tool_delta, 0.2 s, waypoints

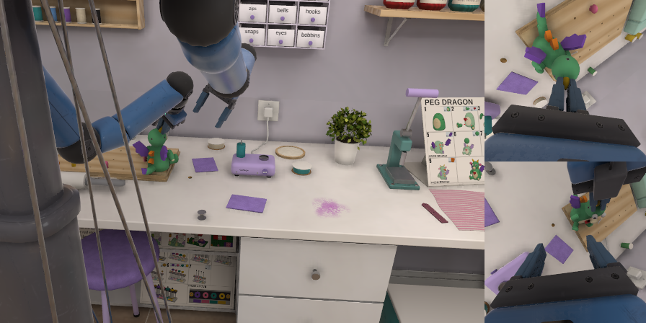R -95 421 1250, -49 86 -11, -82 -41 40, 79. L -237 456 1227, -33 77 55, -68 -60 42, 11. Base. Camera 626, 1 42 91, 100 -4 0

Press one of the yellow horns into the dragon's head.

R497500502501500501500 L504495512503501500489 B500500500
